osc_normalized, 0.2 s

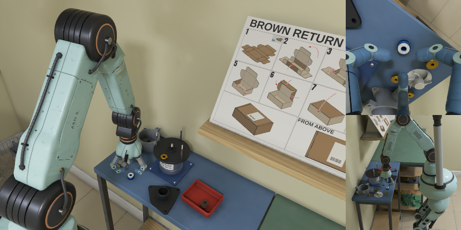R 343 86 46, 0 0 -100, -8 100 0, 42, tips 0 -29 133, 25 14 133, -25 14 132. Base. Camera -158 -442 834, 66 46 -59, 59 -81 4

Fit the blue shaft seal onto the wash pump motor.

[-0.009, -0.006, -0.088, 0.000, 0.000, 0.000, 0.40, 0.000, 0.000, 0.000, 0.000, 0.000, 0.000, 0.000, 0.000, 0.000, 0.000, 0.000, 0.000]
